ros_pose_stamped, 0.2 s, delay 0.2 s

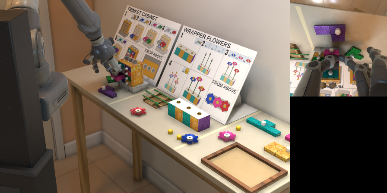R 651 -79 881, 35 -22 -91, 58 82 2, 0, tips 0 -12 175, 30 94 177, 0 8 177, -30 94 177. Base. Camera -1094 -684 1680, 86 23 -45, 25 -97 -2
pose: {position: {x: 0.6510, y: -0.0795, z: 0.8812}, orientation: {x: 0.299, y: 0.931, z: -0.053, w: 0.203}}
gripper: {position: 0.0000}
thumb: {thumb_x: 0.0000, thumb_y: -0.0115, thumb_z: 0.1750}
index: {index_x: 0.0303, index_y: 0.0937, index_z: 0.1766}
middle: {middle_x: 0.0000, middle_y: 0.0082, middle_z: 0.1775}
ring: {ring_x: -0.0303, ring_y: 0.0939, ring_z: 0.1768}
base: {forward: 0.0000, left: 0.0000, turn_left: 0.000}

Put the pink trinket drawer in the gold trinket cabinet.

pose: {position: {x: 0.6512, y: -0.0802, z: 0.8840}, orientation: {x: 0.299, y: 0.931, z: -0.052, w: 0.203}}
gripper: {position: 0.0039}
thumb: {thumb_x: 0.0000, thumb_y: -0.0157, thumb_z: 0.1749}
index: {index_x: 0.0303, index_y: 0.0938, index_z: 0.1765}
middle: {middle_x: 0.0000, middle_y: 0.0125, middle_z: 0.1775}
ring: {ring_x: -0.0303, ring_y: 0.0941, ring_z: 0.1768}
